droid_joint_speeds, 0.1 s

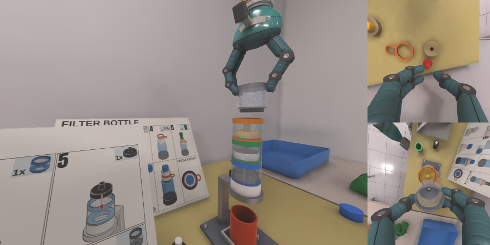R joints 115 71 -68 103 113 -103 25, 444 -196 338, 0 1 -100, 80 60 0, 46, tips 0 -32 145, 12 32 146, -12 32 146. L joints 84 87 -90 57 -68 71 80, 482 617 88, 1 0 -100, -7 100 0, 17, tips 0 18 146, 12 -17 147, -12 -17 147. Torso joints 450. Base. Camera 196 -12 279, 99 -13 -7, -13 -99 0

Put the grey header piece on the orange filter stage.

[0.10, -0.05, -0.19, 0.32, 0.10, 0.25, 0.32, 0.75, 0.000, 0.000, 0.000, 0.000, 0.000, 0.000, 0.000, 0.000, 0.000, -0.04, -0.05, -0.02, -0.04, 0.01, -0.02, -0.01, 0.86, 0.000, 0.000, 0.000, 0.000, 0.000, 0.000, 0.000, 0.000, 0.000, 0.011, 0.000, 0.000, 0.00]
